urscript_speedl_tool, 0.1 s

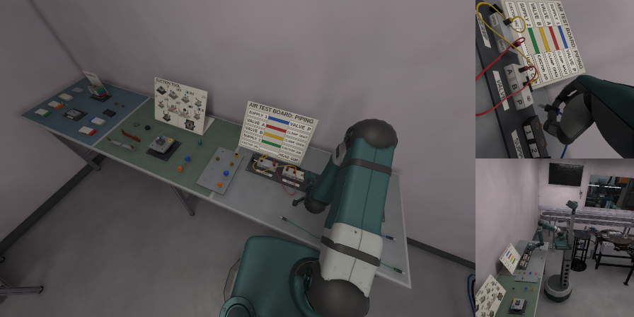R 375 816 429, 44 84 32, -5 -33 94, 2, tips 19 34 106, 19 56 108, 7 45 63. Base. Head 18 55. Camera 1799, 0 82 58, 100 0 0

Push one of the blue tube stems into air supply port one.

speedl(in_tool([-0.071, 0.058, 0.065, -0.07, -0.47, -0.47]), a=5)
rq_move(255)
set_thumb([0.000, -0.020, 0.005])
set_index([-0.006, 0.010, 0.002])
set_middle([0.000, 0.000, 0.000])
set_base([0.000, 0.000, 0.00])
set_head([0.00, 0.00])
